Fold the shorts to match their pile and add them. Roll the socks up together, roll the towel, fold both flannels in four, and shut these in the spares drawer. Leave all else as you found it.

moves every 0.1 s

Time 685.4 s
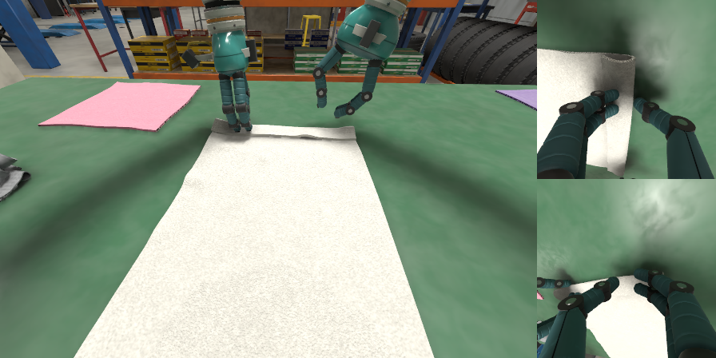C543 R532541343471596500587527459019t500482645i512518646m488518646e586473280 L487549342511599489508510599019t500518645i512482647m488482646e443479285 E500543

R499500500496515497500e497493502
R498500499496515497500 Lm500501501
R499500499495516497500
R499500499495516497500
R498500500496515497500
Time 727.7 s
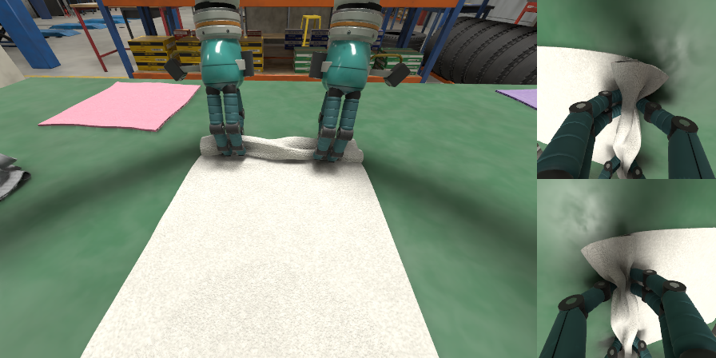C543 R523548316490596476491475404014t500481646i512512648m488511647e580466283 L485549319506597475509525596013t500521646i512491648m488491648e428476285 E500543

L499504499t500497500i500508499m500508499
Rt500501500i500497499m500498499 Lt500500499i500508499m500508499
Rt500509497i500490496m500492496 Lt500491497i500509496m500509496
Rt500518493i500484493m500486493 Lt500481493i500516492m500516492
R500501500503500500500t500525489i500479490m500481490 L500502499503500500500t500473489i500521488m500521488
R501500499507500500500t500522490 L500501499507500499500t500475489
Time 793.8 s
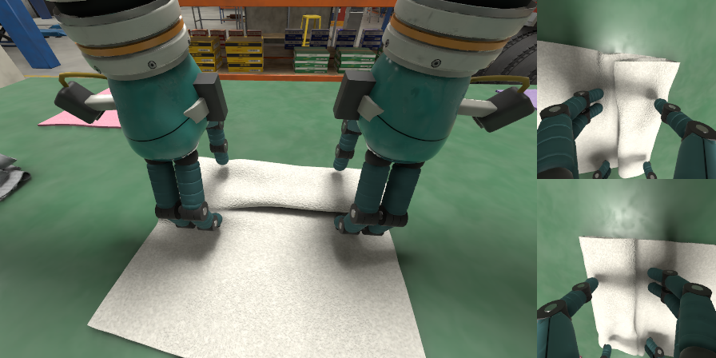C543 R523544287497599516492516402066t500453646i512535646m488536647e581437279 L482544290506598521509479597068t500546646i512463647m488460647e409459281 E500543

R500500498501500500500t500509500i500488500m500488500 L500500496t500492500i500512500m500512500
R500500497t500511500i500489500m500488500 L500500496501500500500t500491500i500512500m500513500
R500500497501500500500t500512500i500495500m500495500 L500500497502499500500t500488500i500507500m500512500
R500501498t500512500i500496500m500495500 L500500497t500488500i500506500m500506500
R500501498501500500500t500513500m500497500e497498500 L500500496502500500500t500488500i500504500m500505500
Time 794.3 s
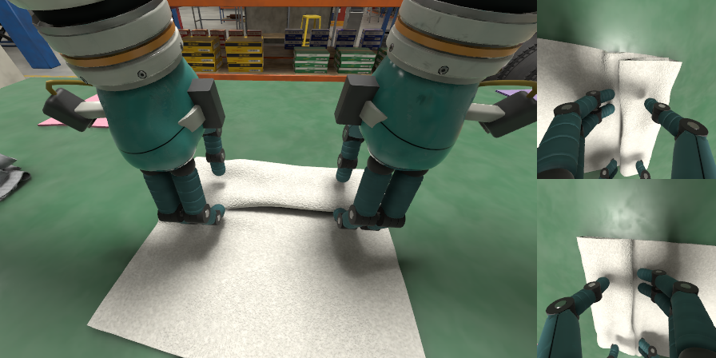C543 R523544286497598518492518402037t500469646i512523646m488523647e580438279 L482544288507597524508476597038t500532646i512476647m488477647e409460281 E500543

R500500498t500503499i500496499m500496499 L499500496t500497499i500504499m500504499
R499500498501500500500t500510497i500490498m500490498 L499501497502500500500t500491497i500510497m500510497
R500501497t500504499i500498500m500498500 L500501497503500500500t500498499i500502499m500502499
R500500498501500500500t500511498i500495499m500495499 L501500496503500500500t500491498i500505499m500505498
R500499498t500500501i500505501m500504501 L500500496503500500500t500500501i500496501m500496501
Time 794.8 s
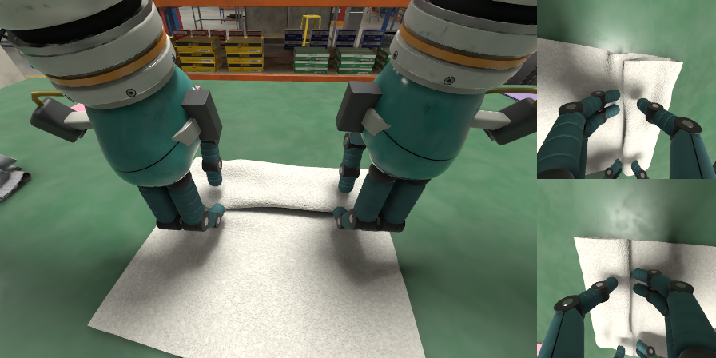C543 R523544285497598520492519402019t500480644i512516646m488517646e580437279 L482544286507596528508471595022t500523644i512483645m488483645e409461281 E500543

R500500498501500500500t500498501i500504501 L500500496503500499500t500499500i500500501m500500501
R500500498502500500500 L500500497504500499500t500495499i500503499m500503499
R500500497 L499501497504500500500t500500501i500497501m500497501
R499501497502500500500 L499501497503500500500
R499501498502500500500
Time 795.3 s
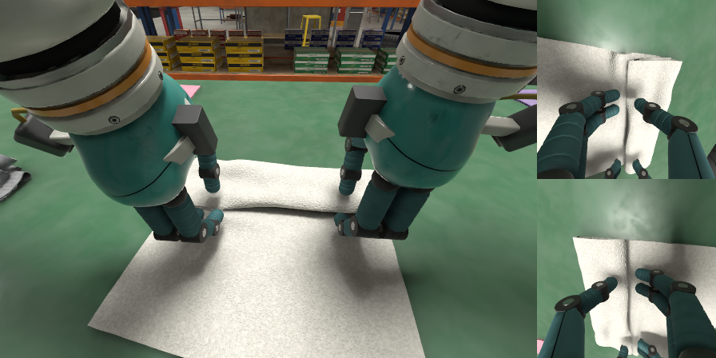C543 R523544284497597523491522403024t500479645i512520646m488520646e579438280 L482544285508594534508465593021t500520645i512482646m488481646e409463281 E500543

R500501498503500499500 L500501499501500500500
R500501497505500499500 L500502499503500500500e503500502
R500503497 L500503499501500500500
R500504498 L500503501496500501500
R500504499499500500500 L500503502493500501500
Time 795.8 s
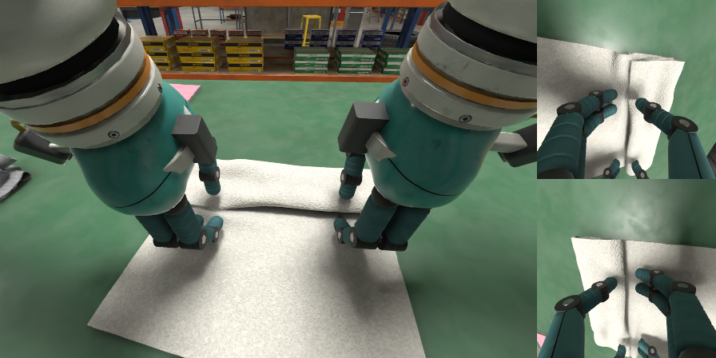C543 R523545283498596528492527404024t500479645i512520646m488520646e578440281 L482546284507594534508465593024t500521645i512480647m488479647e410463281 E500543

R500504499497500500500 L500504502492500500500
R500504499497500501500 L500504502492500500500
R500504500496500501500 L500503501493500501500
R500504500495500500500e499497500 L500503501493500501500
R500504501494500500500e498496499 L500504502493500500500
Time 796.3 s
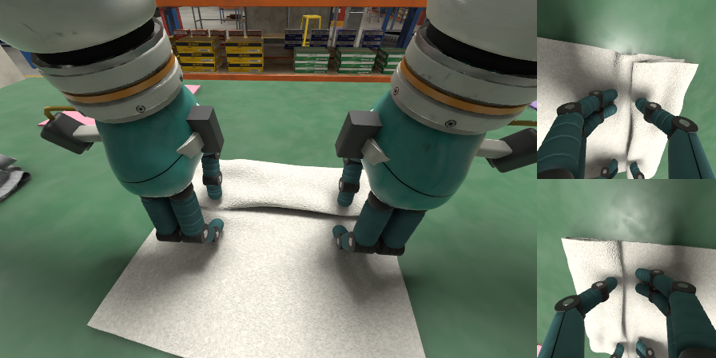C543 R523548282497598521491521403024t500479645i512520646m488520646e578441281 L482548285506598520508479597024t500521645i512480647m488479647e409462281 E500543

R500503502495500500500e500498499 L500503502495500500500
Re501499500
R501501500499500500500
R500500500
L500500500
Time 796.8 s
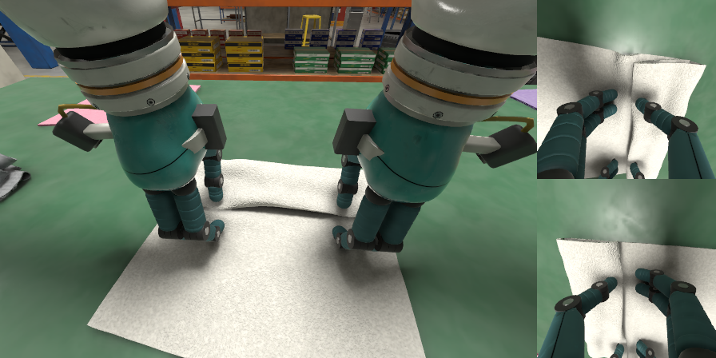C543 R523548282497599516492516402024t500479645i512520646m488520646e578440281 L482548285506599516508484598024t500521645i512480647m488479647e409462281 E500543

hold
Rt500496501i500504500m500504500 L500500500499500500500t500504500i500497500m500497500
R500500501499500500500t500486500i500514500m500513500 L500501501498500500500t500512500i500488500m500488500
R500501502497500501500t500474499i500525499m500520500 L500501502498500500500t500520500i500480500m500480500
R500501503t500464498i500536498m500526500 L500501503498500500500t500526500i500473500m500474500
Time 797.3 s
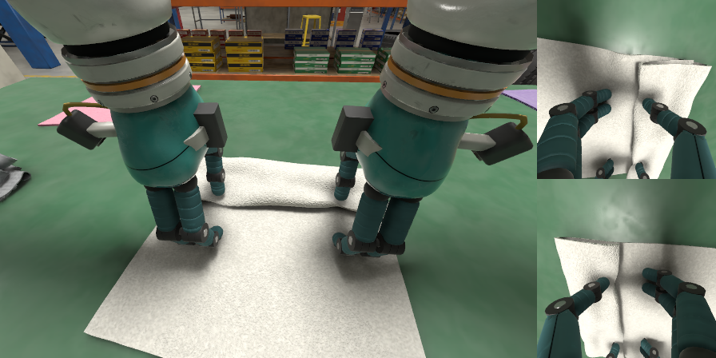C543 R523548283496599514491513401054t500462645i512534646m488533647e579440280 L482549286506599513508486599049t500535645i512469647m488467647e409462281 E500543

R501501503498500500500t500459495i500543495m500530500 L500501503497500500500t500530499i500464498m500467498
R501501503498500500500t500474497i500539494m500528499 L500501503t500521500i500465497m500470498
R500502503498500500500t500495501i500530494m500522498 L500502503499500500500t500511500i500470496m500475497
R501502503t500507503m500515498 L500502503499500501500i500480496m500484497
R501501503499500500500t500509503i500495503m500509498 L501501503m500492498
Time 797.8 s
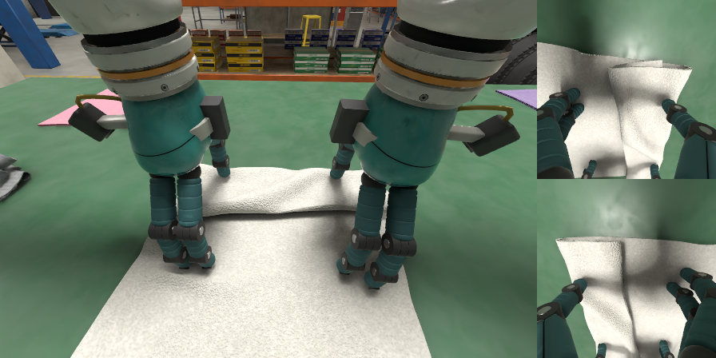C543 R523549285496599510492510401117t500438645i512578640m488566645e579440280 L482549287505599509508490599111t500559646i512429643m488431644e410462281 E500543

R501500504i500483506m500504499 L501500503499500500500i500497499m500498499
R500500504t500508500i500485506m500497501 L500500504t500497500i500500501m500500501
R500500504500500500500t500514501i500485505m500488503 L500500504t500491500i500511504m500509503
R500501504499500500500t500522500i500483504m500480504 L500500503499500500500t500483500i500520505m500517504
R501501503t500526499i500477504m500476503 L500500503t500476499i500526505m500524504
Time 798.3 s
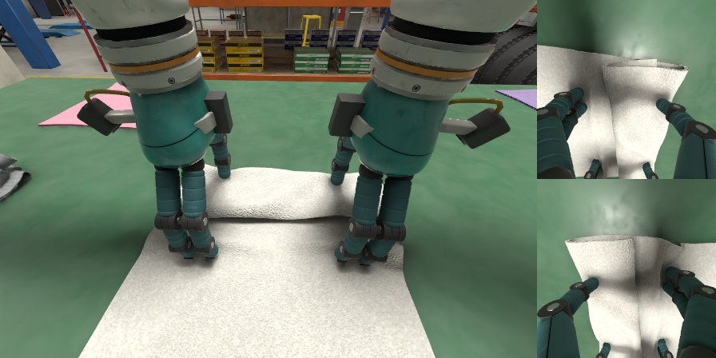C543 R523548286495600508491508401084t500456646i512559647m488556648e580440280 L482549289506600507508492599091t500547646i512438646m488440647e410462281 E500543

R501501504t500520498 L500501504t500477498i500524503m500522502
R501502505500500500500t500509499i500487502m500490501 L500501504500500500500t500486499i500516502m500515502
R500502505t500500499i500494500m500497500 L500501504t500496500i500508501m500506501
R500502504500500500500t500494501i500499499m500502499 L500501504500500500500t500504501i500501500m500500499
R501502504t500502499i500491497m500494497 L500502505t500507501i500498499m500497499
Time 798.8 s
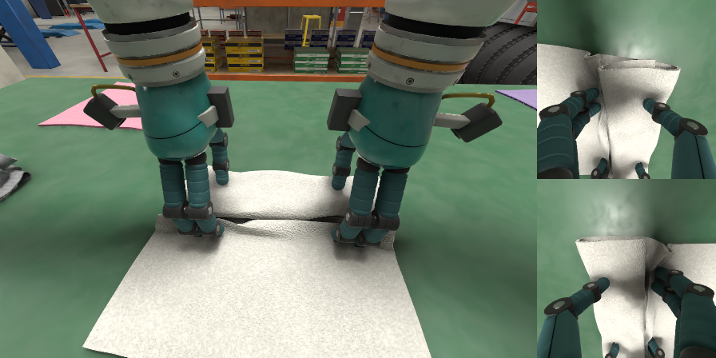C543 R523548288495600506491506401062t500467645i512547648m488544648e580440280 L482548291506600506508493599061t500533645i512454648m488455648e410462281 E500543

R501502504t500501500i500493498m500496498 L500502505500500500500t500498499i500507498m500506498
R501501505500500500500i500494499 L500501504t500498499i500506498m500505498
R500500504t500502500i500496499m500497499 L500501503500500500500t500498500i500505499m500504499
R500500504i500497500 L500501503499500500500t500498500i500503499m500503499
R500501503499500500500t500501501m500498500 L500500503i500502500
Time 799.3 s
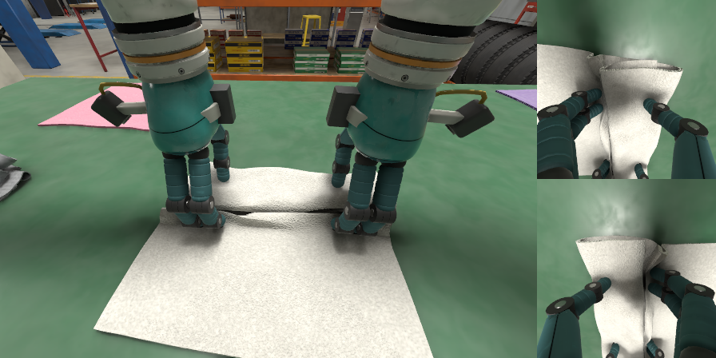C543 R523549290495600506491506401051t500470645i512540646m488538646e580441280 L482549293506600505508495600055t500532645i512459646m488460646e410462282 E500543

R500501503 L501500504t500499500
R500501504 L501501504499500500500i500502500e503497501
R500501504m500499500 L500501503
R500500503499500500500i500498500 L500501503
R500501502 L500501502499500500500
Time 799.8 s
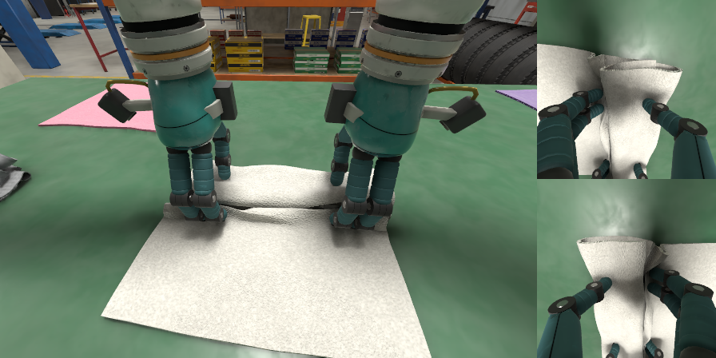C543 R523549292495600504491504400050t500471645i512539647m488537646e580441280 L482549294506600504508496600053t500531645i512460646m488461646e411461282 E500543

Rm500499500
hold
hold
R500500499503500500500 L500500499503500500500
R500498497507500499500e494492500 L500498497507500500500
R500498495509500499500 L500497496509500499500
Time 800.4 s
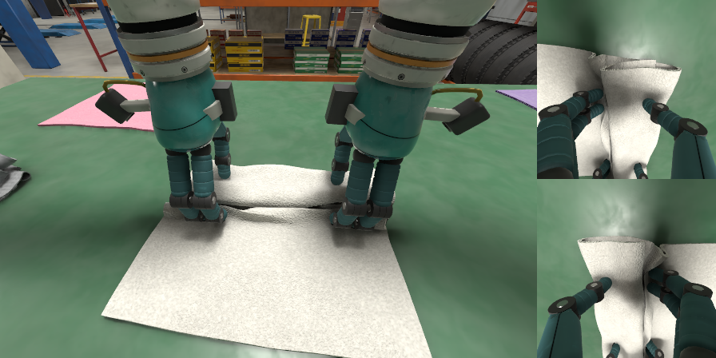C543 R523548291496599510491509401049t500471645i512538647m488536646e579440280 L482548294506599509508491599053t500531645i512461646m488461646e411461282 E500543

R500499494510500499500 L500498494509500499500
R500499494508500500500t500501500 L500499494507500499500
R500499493505500500500m500499500 L499499494505500500500
R499500492e496500501 L499500493t500509500
R499501492501500500500e496499501 L499500492501500500500t500517501i500491501m500492501
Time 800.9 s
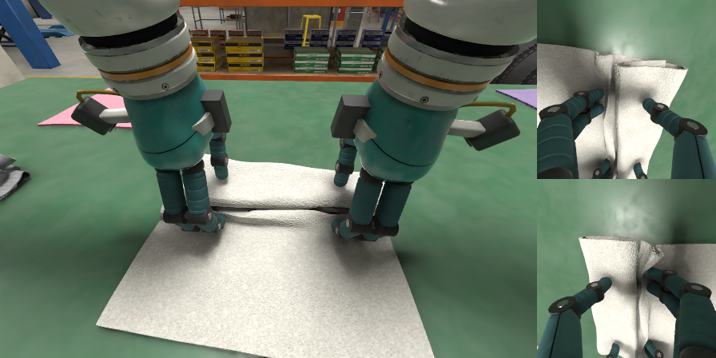C543 R523547288497598522491521403048t500471646i512536646m488536646e578439280 L482547291506598520508480598054t500532645i512461646m488461646e410461281 E500543

R499500491 L499501491t500524500i500480500m500484500
R500500490501500500500t500501500 L499501490t500521500i500475499m500482500
R500501490i500501500 L499501489500500500500i500476498m500485499
R499501491 L499502489i500480498m500489500
R499500491i500500501m500499500 L499503490501500500500i500485498m500493499
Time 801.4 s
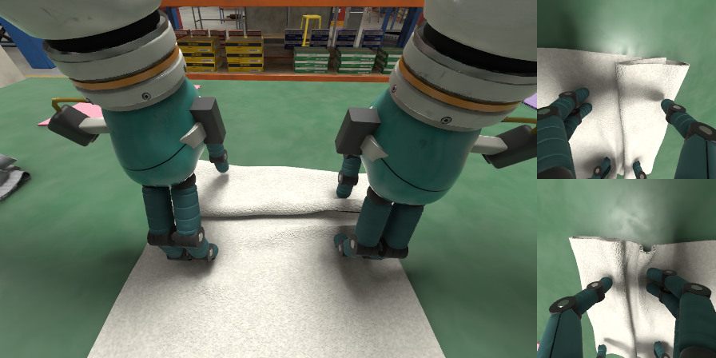C543 R523547283497597523491522403046t500472646i512535646m488535646e577440281 L482547286507598520508479597100t500558645i512439646m488442646e409461281 E500543

R499500492 L499503491
R499500495 L499503494i500494499
Rt500501500i500501500 Li500497499m500499500
Ri500501500m500499500 Li500499500
Li500501500m500501500
Li500503501m500502501
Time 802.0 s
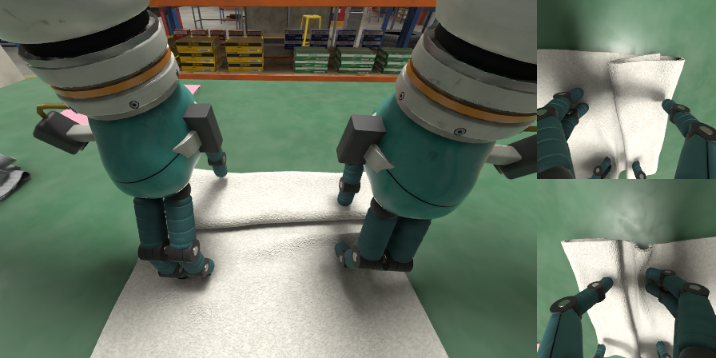C543 R522547280497597523491522403044t500473646i512534647m488534646e577440281 L482547283507598520508479597105t500559645i512434645m488439646e409461281 E500543

R500498500t500499500i500499500m500499500 L499500500i500504501m500503501e501497500
R500495501t500497500i500498500m500498500 L499497500i500505501
R500492501501500500500t500495500i500497500m500497500 L500495501i500506501m500503500
R500492500i500497500 L500493501i500505501
L500495500m500501500
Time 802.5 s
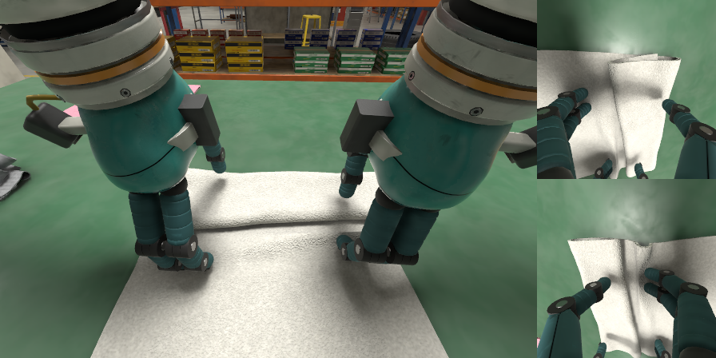C543 R522544281497597524491523403046t500469646i512532647m488532646e578438280 L481545283507598521508478597100t500559645i512441646m488443647e409459281 E500543

hold
hold
hold
R500498500t500503500i500497500m500497500 L500498500t500497500i500504500m500504500
R500496500t500505499i500496499 L500496500t500489500i500511500m500512500
R500496500499499500500t500503500i500497500 L500496500499500500500i500511500
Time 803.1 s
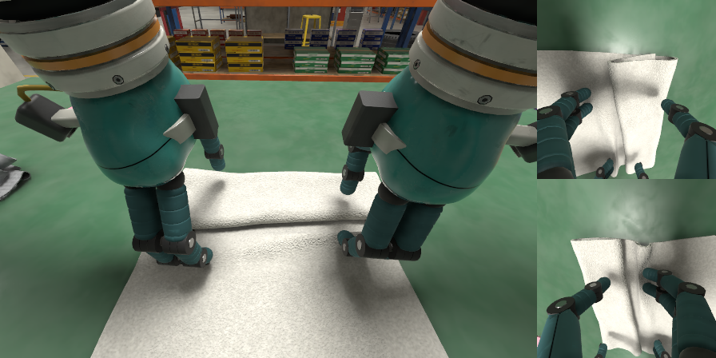C543 R522543281497597524491523403043t500470645i512529647m488529646e578437280 L482543283507597521508478597093t500556645i512446647m488446647e409458281 E500543

R500498501498499500500t500505499i500496499m500496499e498493498 L500498500498499500500t500491500i500512500m500512500
R500499502497499500500t500499500i500500501m500499500e499494498 L500499501498498500500t500494500i500512500m500512500
R500499502497498500500 L500500501497499500500t500496500i500512500m500512500
R501500502497498500500 L501500500497499500500t500495500i500512500m500512500
R501500503497499500500 L501499500497498500500t500493500i500512500m500511500
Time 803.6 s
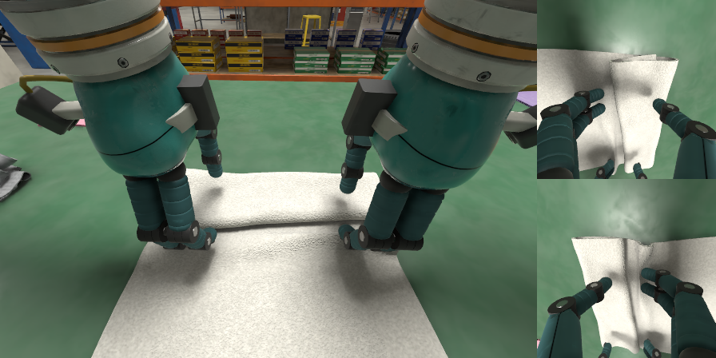C543 R523543281496598519494518402040t500471645i512528647m488528646e578435279 L482543283506598517506483598064t500545645i512463647m488464647e409458281 E500543

R500499504497499500500 L501499500497498500500t500491500i500505500m500505500
R500499505497499500500i500500499 L500500500497499500500t500488500i500505500m500505500
R501500505497499500500 L500500500498499500500t500492500i500501500m500501500
R501500505497498500500 L500500500498498500500t500495499i500507499m500507499
R500500505497498500500 L501500500497498501500t500497500i500502500m500501500
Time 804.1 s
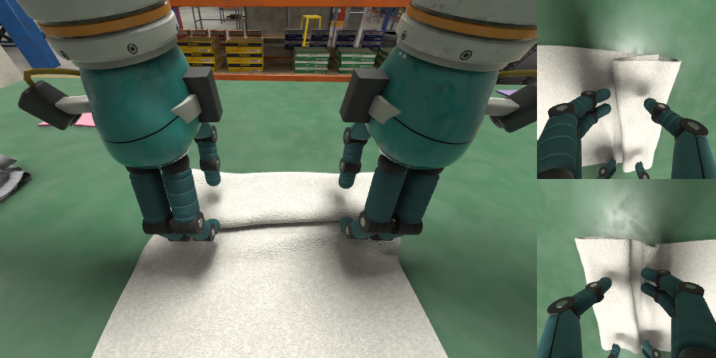C543 R523542284496599513497513401040t500471645i512528646m488528646e579434278 L482543283506599512503487599044t500533645i512471647m488471647e409458281 E500543

R500500505498499500500 L501500500497499500500t500495499i500504499m500504499
R501500505498499500500 L501500500498499500500t500488498i500508498m500508498
R501500504498499500500 L500500500498499500500t500499500i500501500m500501500
R500500504498499500500 L501500500498499500500t500501501i500497501m500497501
R500500504498499500500
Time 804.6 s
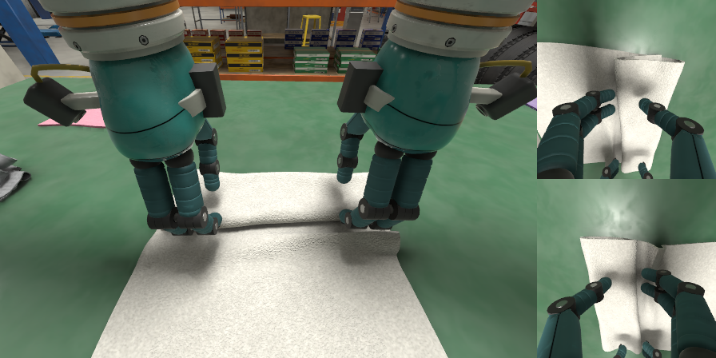C543 R523542286495600508499508400040t500471645i512528646m488528646e580434278 L482543283505600508501492600034t500527645i512475646m488476646e409458281 E500543

R500500503 L500500500499500500500
L500500500
hold
hold
R500503500e498499501 L500503500
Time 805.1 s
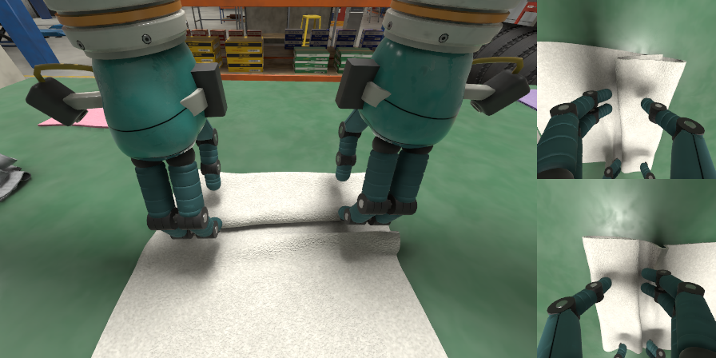C543 R523543287495600508499508400040t500471645i512528646m488528646e580434278 L482543283505600507501493600039t500529645i512472647m488472647e409458281 E500543

R500506500e497501502 L500505500
R500507500 L500507500501500501500
R500507499 L500507500
R500508499 L500508500
R500508500501500500500 L500508500
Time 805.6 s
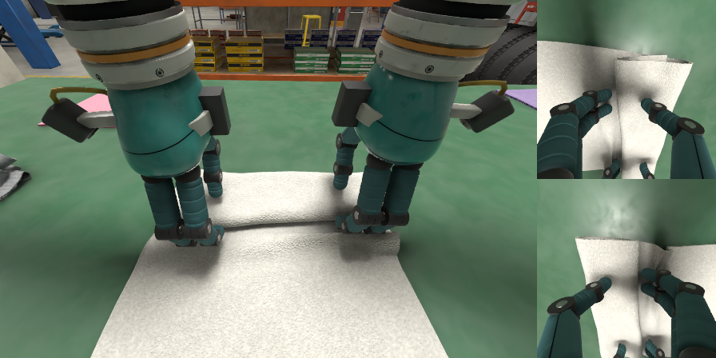C543 R523546287496600508499508400040t500471645i512528646m488528646e579436279 L482546283504600508501492600039t500529645i512472647m488472647e410460282 E500543

R500507500 L500507500
R500505500 L500506500
R500503500500500499500 L500504500501500500500
hold
hold
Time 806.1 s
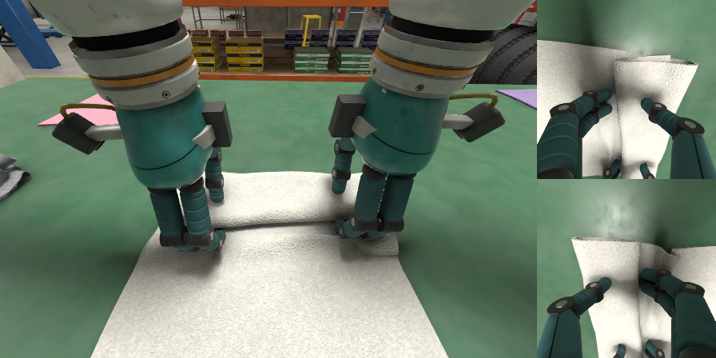C543 R523548287496600508500508400041t500471645i512528646m488528646e578438280 L482549283504600509501491600039t500529645i512472647m488472647e411462282 E500543

R500501502501500500500t500503500i500497500m500496500 L500500501t500496500i500505500m500505500
R500501503t500504500i500496500m500495500 L500500502501500500500t500495500
R501500503501500500500 L500500503t500495500i500506500m500506500e502496501
R500500503502500500500t500504500i500496500m500495500 L500500503501500500500t500495500i500506500m500506500
R500500503502500500500t500504500i500496500m500495500 L500500503502500500500t500495500i500506500m500506500
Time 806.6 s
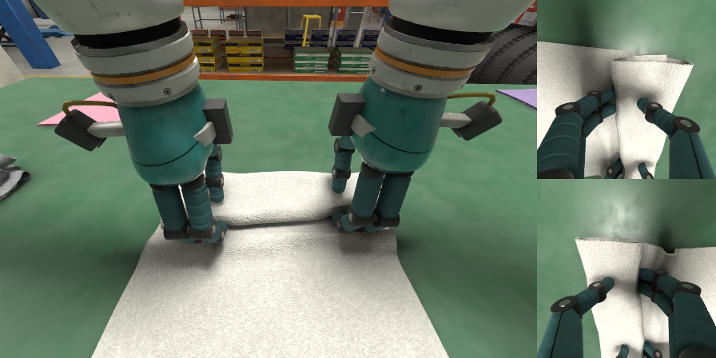C543 R523548288496599511500511401031t500475645i512524646m488522646e578438280 L482548285504599511501489599027t500523645i512478647m488479647e411461282 E500543

R500500503502500500500i500496500 L500501503502500500500t500495500i500506500m500506500
R500500503502500500500t500504500i500496500m500495500 L500501503502500500500t500495500i500506500m500506500
R500501503502500500500i500496500m500495500 L500501503503500500500t500495500i500506500m500506500
R500501503503500500500t500504500i500496500m500495500 L500500503503500500500t500495500i500506500m500506500
R500500503503500500500i500496500m500495500 L499500503503500500500t500495500i500507500m500506500
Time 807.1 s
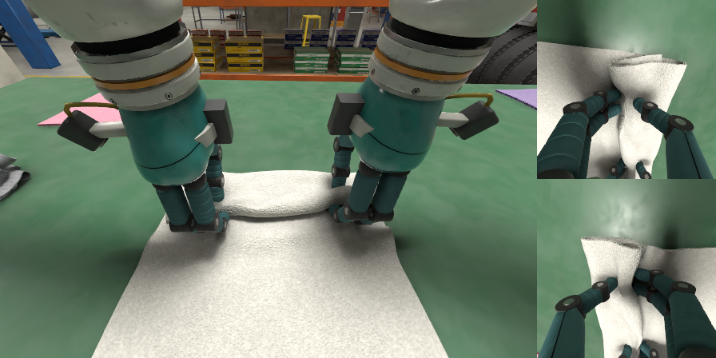C543 R523548290496599516500516401021t500480645i512519646m488517647e578438280 L483548286505599516501484599014t500517646i512485647m488486647e411461282 E500543

R501500503500500500500t500504501i500496501m500495500e498497499 L499500504500500501500t500494499i500507499m500507499
R501500504496500500500i500496501m500495500 L499500504495500501500t500494499i500507499m500507499
R500500504492500500500t500504500i500495500m500494500 L500500504492500500500t500494499i500507499m500506499
R500500503490500500500t500506500i500494500m500494500 L500501502490500500500t500495500i500506500m500505500
R500500502493500500500i500493499m500493499 L500500501493500500500t500495500i500506500m500505500
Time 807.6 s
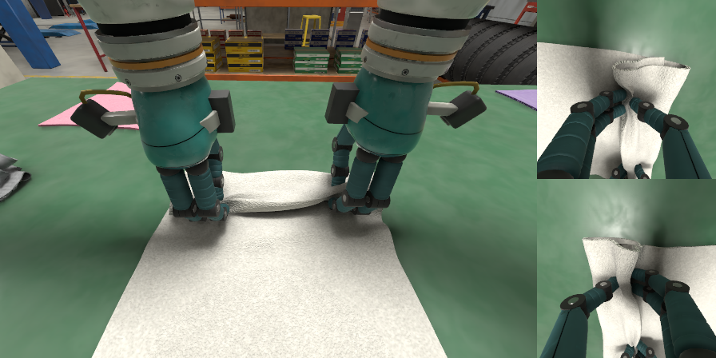C543 R523548291496600505500505400012t500484646i512514647m488512648e578438280 L482548288504600504501495600003t500512646i512492648m488492647e411461282 E500543

Rt500506499i500494499m500493499 Lt500500499i500506500m500506500
Rt500502499i500493499m500493499 Lt500500499i500508499m500507499
Ri500494499m500493499 Lt500489496i500509496m500509496
Ri500494499m500492499 Lt500479491i500514492m500514492
Ri500493499m500492499 Lt500472486i500519489m500518489
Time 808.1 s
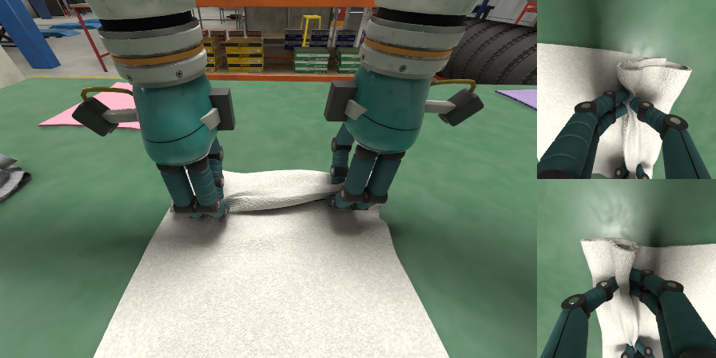C543 R523548291496600504500504400007t500484646i512508647m488507648e578438280 L482548287504600504501496600000t500512646i512495647m488495647e411461282 E500543

Rt500502500m500497499 Li500519489
Rt500502499i500494499
Ri500493499
Rt500509496i500493497m500490496
R501500500t500518492i500487493m500484493 L500499500
R501496501501500500500t500526487i500482489m500478489 L500495501501500499500
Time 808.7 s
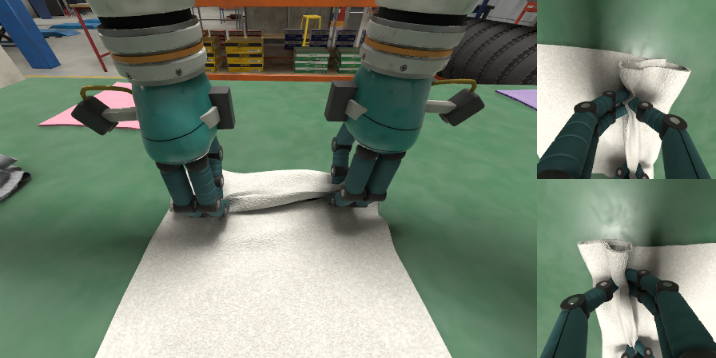C543 R523547291496600504500504400003t500484645i512504647m488505647e578438280 L482548288504600504501496600000t500511646i512496647m488496647e411461282 E500543

R500491502503500501500t500525488 L500491502503500499500
R500488503504500501500 L500488503504500499500
R500488504503500501500 L500488504503500499500
R500488506501500501500 L500488505501500499500
R500488507499500501500e503492496 L500488507
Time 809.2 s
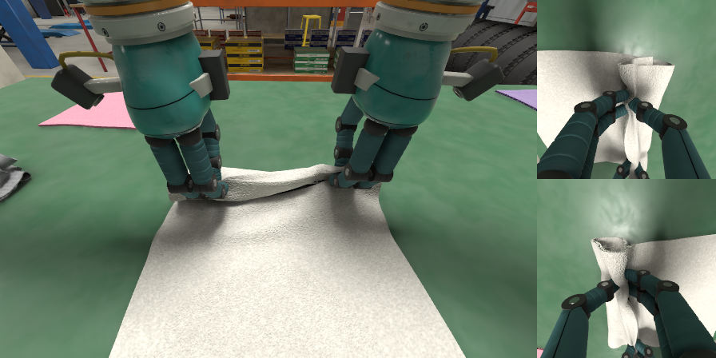C543 R523541293494599508500508400001t500485645i512504646m488504647e580434278 L482541290506599508501492600000t500511646i512496647m488496647e409457281 E500543

R500489509498500501500 L500489510498500499500
R500490511497500501500 L500491511496500499500
R500492511496500501500 L500492511496500499500
R501493511496500500500 L500492511496500499500
R500494511497500500500 L499493511497500500500
